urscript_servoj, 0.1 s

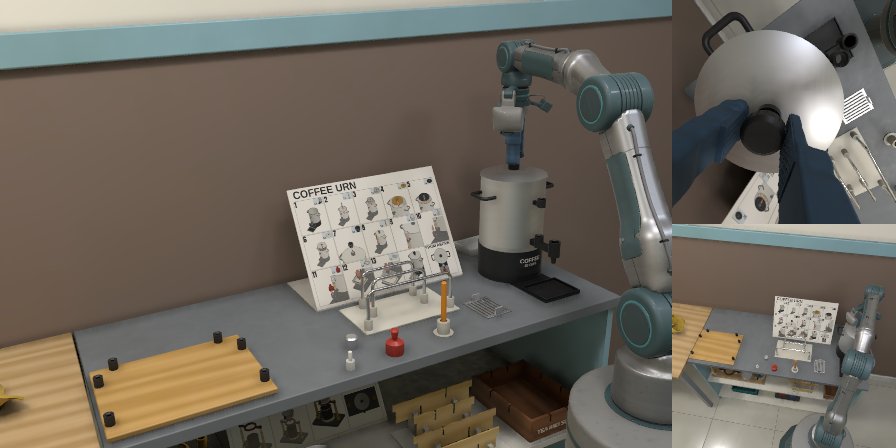R joints 9 24 64 -1 92 -52, 597 -93 1130, 0 -1 -100, -68 74 -1, 34. Torso joints 43. Base. Camera -736 950 1550, 87 -37 -33, -40 -92 -4
servoj([0.1586, 0.4112, 1.1168, -0.0103, 1.6099, -0.9015])
rq_move(160)
set_torso([0.043])
set_base([0.000, 0.000, 0.0000])

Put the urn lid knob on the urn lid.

servoj([0.1502, 0.4317, 1.0881, -0.0096, 1.6240, -0.4392])
rq_move(187)
